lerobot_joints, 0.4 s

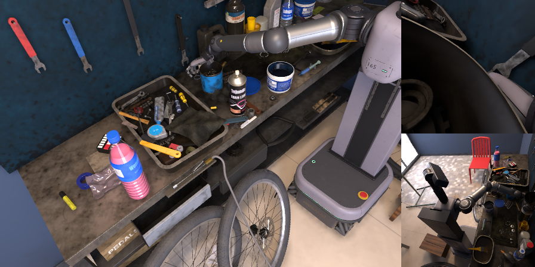R joints 90 24 -66 67 -60 45 137, 449 -627 798, 24 12 -96, 45 -89 0, 27, tips 13 12 90, 13 66 91, 5 37 63, -9 34 56. Torso joints 711. Camera 1097 304 1683, -37 -55 -74, -76 64 -10
{"j1.pos": 90.1, "j2.pos": 23.7, "j3.pos": -65.5, "j4.pos": 66.7, "j5.pos": -60.3, "j6.pos": 44.5, "j7.pos": 136.8, "grip.pos": 33, "thumb_x.pos": 13.2, "thumb_y.pos": 12.2, "thumb_z.pos": 90.4, "index_x.pos": 13.4, "index_y.pos": 66.0, "index_z.pos": 91.1, "middle_x.pos": 5.0, "middle_y.pos": 36.9, "middle_z.pos": 62.7, "ring_x.pos": -8.6, "ring_y.pos": 33.8, "ring_z.pos": 55.6, "t1.pos": 710.9}

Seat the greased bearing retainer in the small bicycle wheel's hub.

{"j1.pos": 89.9, "j2.pos": 23.7, "j3.pos": -65.4, "j4.pos": 66.7, "j5.pos": -60.2, "j6.pos": 44.4, "j7.pos": 136.7, "grip.pos": 25, "thumb_x.pos": 13.2, "thumb_y.pos": 16.1, "thumb_z.pos": 90.3, "index_x.pos": 13.5, "index_y.pos": 61.0, "index_z.pos": 91.1, "middle_x.pos": 5.0, "middle_y.pos": 36.9, "middle_z.pos": 62.6, "ring_x.pos": -8.8, "ring_y.pos": 33.9, "ring_z.pos": 55.6, "t1.pos": 710.9}
